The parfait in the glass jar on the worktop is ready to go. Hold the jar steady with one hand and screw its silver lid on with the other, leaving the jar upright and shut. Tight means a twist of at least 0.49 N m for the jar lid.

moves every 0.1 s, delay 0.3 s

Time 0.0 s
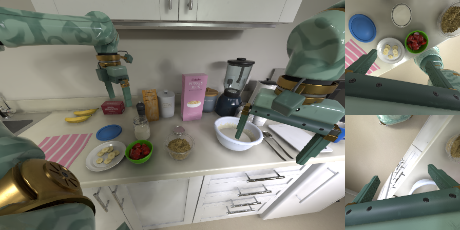C531 R556550298500600501423500564110e593504237 L449546353500600501577501437110e400495300

hold
R493504503499505507500 L503510507501496500500
R482512508496512518500 L508527519502489499500
R476516513495516525500 L513538527502485498500
R474517515495518528500 L514540530502484498500
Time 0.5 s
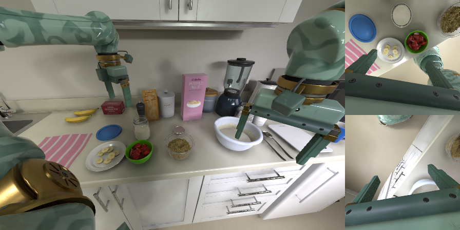C531 R555550298499600501424499565110e593505237 L449546354500600501578501437110e400495300

R474515514495518528500 L513539529503483498500
R474514514495518528500 L512539528503483498500
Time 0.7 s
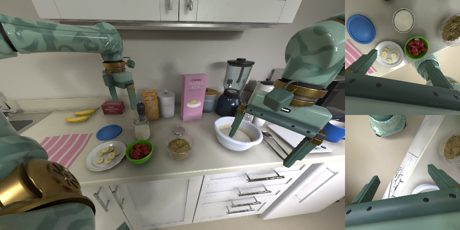C531 R551554301483598498432489572110e595510239 L451553359500600502584501445110e401497304

R475514515495518528500 L509529521503488498500
R476514516495518527500 L504513509502495499500
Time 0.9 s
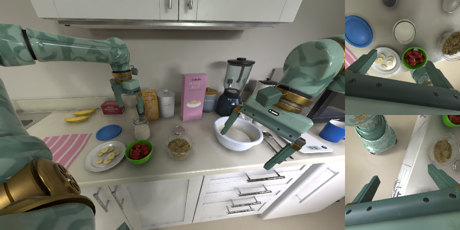C531 R545557304462593498446479581110e597519241 L454562365501600503590501456110e403500309

R475513516495518528500
R476511515495518528500
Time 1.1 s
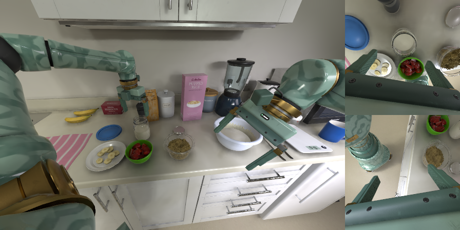C531 R540560307444583501462473588110e599529243 L456570371501600505594500467110e407502315

R477512516495518528500
R478512518495518528500
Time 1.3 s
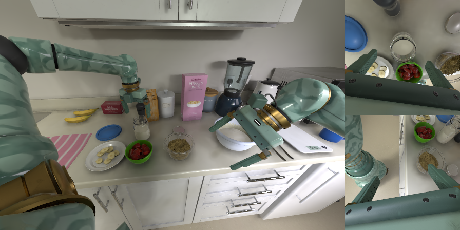C531 R535564311429570507480471593110e601540243 L457572372502600506595500469110e408503316

R479511518495518528500
R479511517495519528500
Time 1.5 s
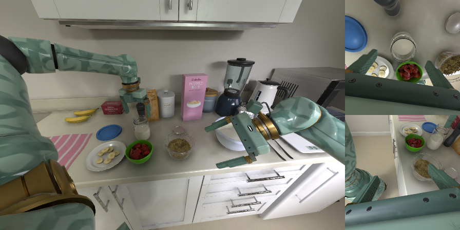C531 R530566314417554514498472596110e601552242 L457572372502600507595500469110e408503316

R480511517495519528500
R481511518495518528500
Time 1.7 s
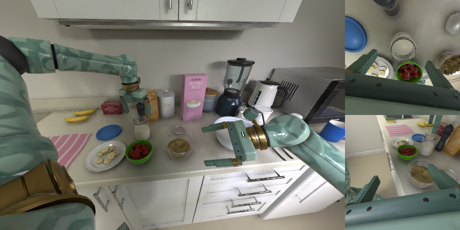C531 R525569318410537524516478596110e599563240 L457572372502600507595500469110e407503316

R487509513496513520500
R494504505499506509500
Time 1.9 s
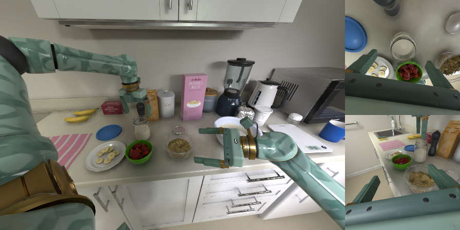C531 R521572322409520536534487593110e596575238 L457572372502600507595500469110e407503316

hold
hold
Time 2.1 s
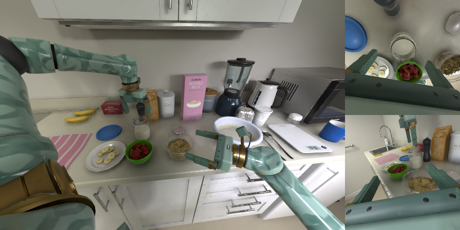C531 R517574326411504546546498589110e590586235 L457572372502600507595500469110e407503316

hold
R499500500
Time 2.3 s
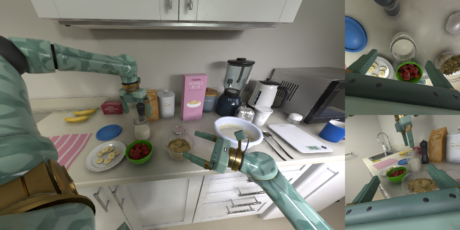C531 R517575327413500549549500587110e587591233 L457572372502600507595500469110e408503316

L500503501
L502515505500499500500
L503527508e502516513
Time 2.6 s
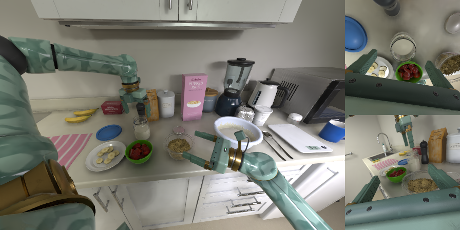C531 R517575327413500549549500587110e587591233 L457572372502600507595500469110e407503316

L502534506e500520513
L500533502e499516509
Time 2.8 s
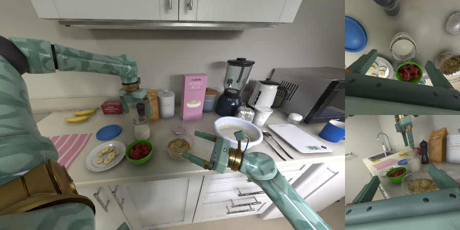C531 R517575327413500549549500587110e587591233 L457573372502600507595500469110e408504317

L500527499
L500519498
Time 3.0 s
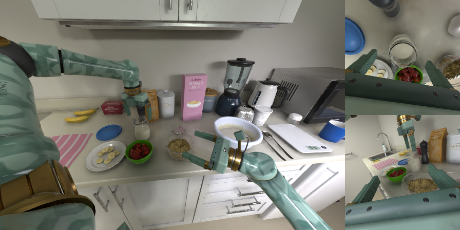C531 R517575327413500549549500587110e587591234 L458578374502600506595500469110e408507319

L500510499
hold
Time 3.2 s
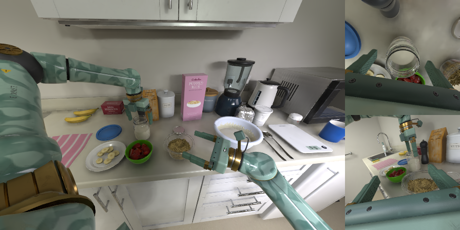C531 R517575327413500549549500587110e587591233 L458586375502600506595500470110e408510321

hold
L500499499500500500460
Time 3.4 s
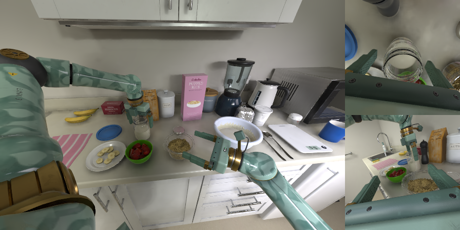C531 R517575327413500549549500587110e587591233 L458591374502600507595500469110e408512323

L500499499500500500460
L500499500500500500460
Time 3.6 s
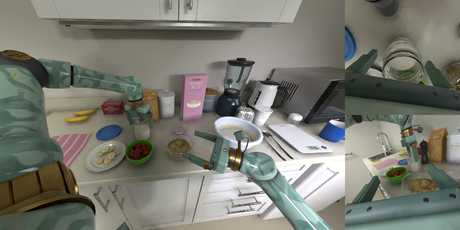C531 R517575327413500549549500587110e587591233 L458592374502600507595500469110e408513323

L500499500500500500490
L500499500500500500490
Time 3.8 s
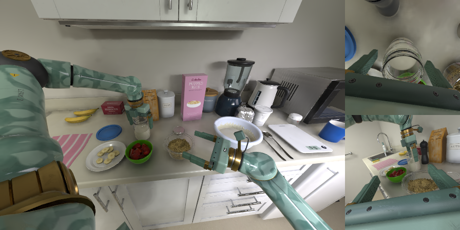C531 R517575327413500549549500587110e587591233 L458591374502600507595500469092e408513323

L500499500500500500490
hold
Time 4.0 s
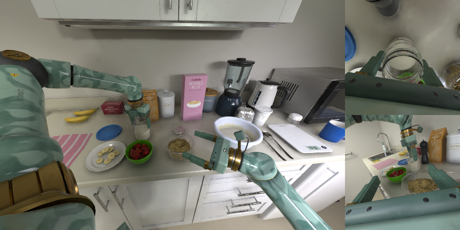C531 R517575327413500549549500587110e587591233 L458591374502600507595500469080e408513323

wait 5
L500499499
L500498499
hold
hold
L500489499
L499478499
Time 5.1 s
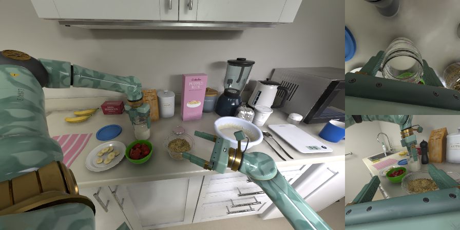C531 R517575327413500549549500587110e587591233 L458591374502600507595500469081e408513323

L500466500
L501457499
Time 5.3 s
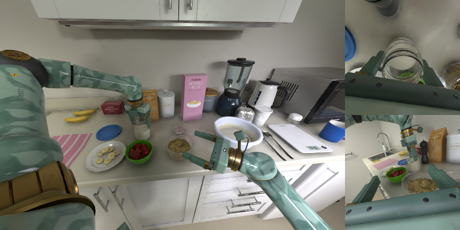C531 R517575327413500549549500587110e587591233 L458591374502600506595500469081e408512323

L505452496
L510454491
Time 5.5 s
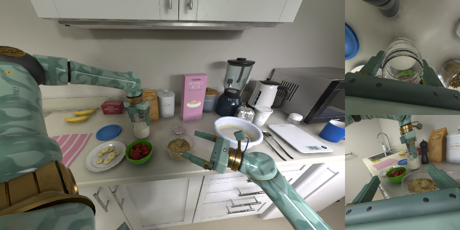C531 R517575327413500549549500587110e587591233 L458586374502600506595500469081e408511321

L521468481
L531483472
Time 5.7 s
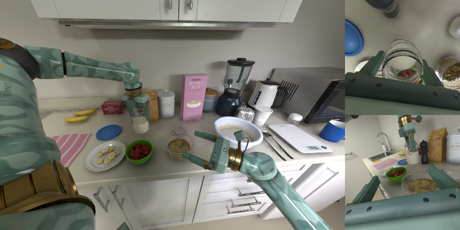C531 R517575327413500549549500587110e587591233 L458576374502600506595500469081e409507319

L537493467
L537497466e515487499
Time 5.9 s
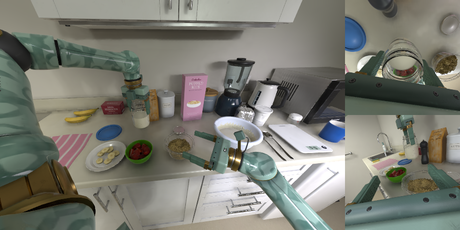C531 R517575327413500549549500587110e587591233 L461567372502600507595500470081e410501317

L537499466e513495504
L537499467e514498507
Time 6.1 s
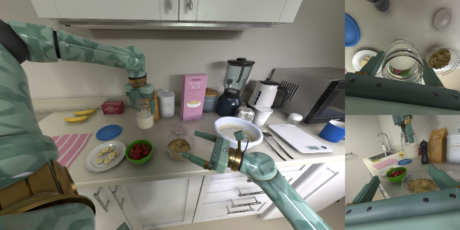C531 R517575327413500549549500587110e587591233 L468565365502600507595501470081e413497315

L538499466e517497508
L537499467e519499510
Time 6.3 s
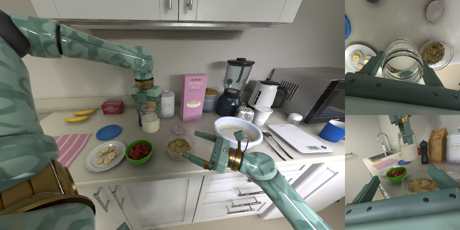C531 R517575327413500549549500587110e587591233 L476565358501600507595501470081e416494315

L535499468e519503512
L532499470e519506513
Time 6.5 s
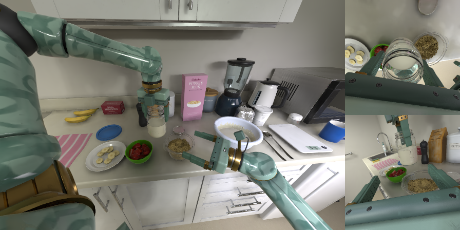C531 R517575327413500549549500587110e587591233 L485565351502600507595501470081e420493316

L526499476499500499500e516505511
L518498483e513505509
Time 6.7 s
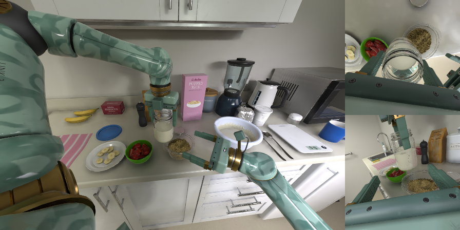C531 R517575327413500549549500587110e587591233 L493566344502600507595501470081e424492318

L510498490
hold
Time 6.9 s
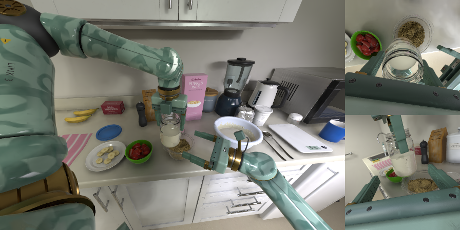C531 R517575327413500549549500587110e587591233 L499566338502600507595500469081e428493321

hold
hold
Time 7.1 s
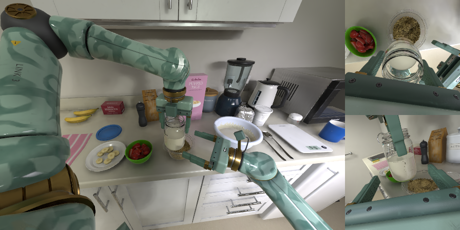C531 R517575327413500549549500587110e587591233 L503566335502600507595500470081e431494323

R484499506
R468498514
R463498517
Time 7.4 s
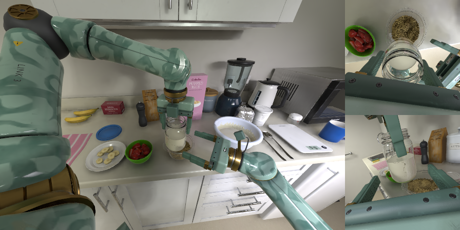C531 R517575327413500549549500587110e587591233 L503566335503600506595500469081e432494323

R467499516500501500500
R474499513
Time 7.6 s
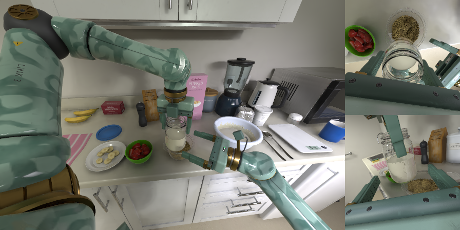C531 R514575328413500549549500587110e585591235 L503566335503600506595500469081e431494323

R482499509
R490500505
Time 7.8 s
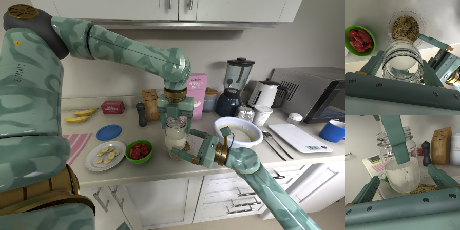C531 R506575332412500548548500588110e580590240 L503566335503600506595499470081e432494323

hold
hold
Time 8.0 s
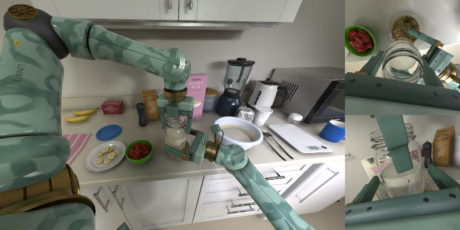C531 R500575335413500549549500587110e575589243 L503566335503600506595499470081e432494323

R500499499500500500460
R500499499500500500460
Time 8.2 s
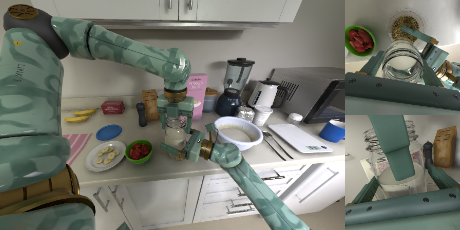C531 R498575337413500549549500587110e573588245 L503566335503600506595499470081e432494323

R500499499500500500460
R500499499500500500490
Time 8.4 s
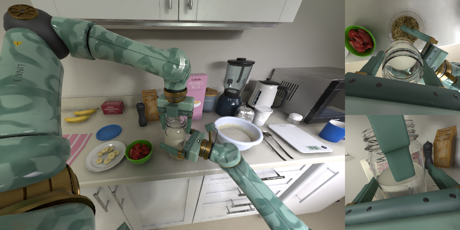C531 R498575337413500549549500587110e573588245 L503566335503600506595499470081e432494323

R500499499500500500490
R500499499500500500490
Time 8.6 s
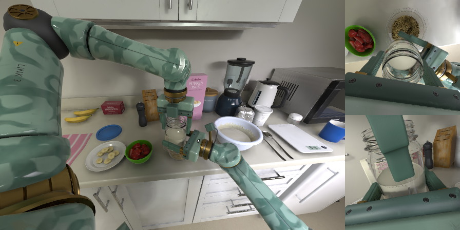C531 R498575337413500549549500587080e573588245 L503566335503600506595499470081e432494323

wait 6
R500499498
hold
hold
L499500500501500500519
hold
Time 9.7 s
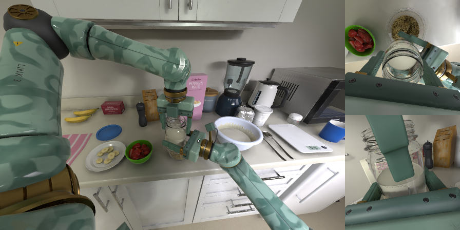C531 R498575337413500549549500587080e573588245 L503566335503600506595499470081e432494323

R500498498
L500499499
L500496499
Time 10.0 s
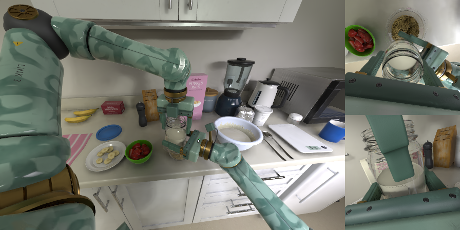C531 R498575337413500549549500587080e573588245 L503566335503600506595499469086e432494323

L500481499
L500465500e497493493
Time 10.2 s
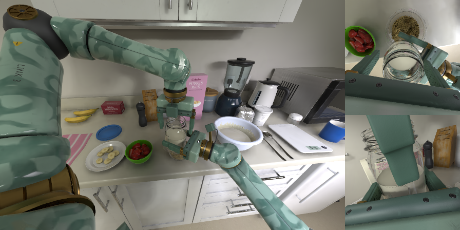C531 R498575337413500549549500587080e574589244 L503566335503600507595499469100e431494323

L501455503499495500500e498493493
L501456509499488500500e501496497
